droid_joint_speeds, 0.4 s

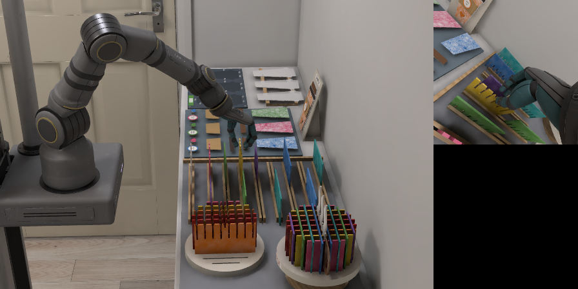R joints 34 26 58 118 -78 31 80, 498 118 919, 0 0 -100, 100 -2 0, 12, tips 12 27 105, 18 52 106, 4 51 106. Torso joints 530. Base. Camera 390 -1490 1811, 2 87 -49, 100 -3 0

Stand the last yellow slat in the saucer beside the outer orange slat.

[-0.03, 0.02, -0.04, 0.01, -0.06, -0.01, 0.06, 0.85, 0.000, 0.000, 0.000, 0.000, 0.000, 0.000, 0.000, 0.000, 0.000, 0.000, 0.000, 0.000, 0.000]
